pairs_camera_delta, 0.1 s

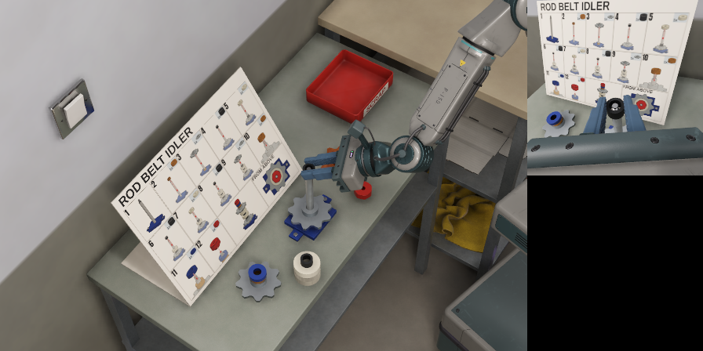R 94 -15 1798, -85 12 52, 24 -79 57, 23. Camera 1621, -6 -60 -80

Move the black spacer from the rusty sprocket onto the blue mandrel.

position x=+2 y=+13 z=+18 grip=-5
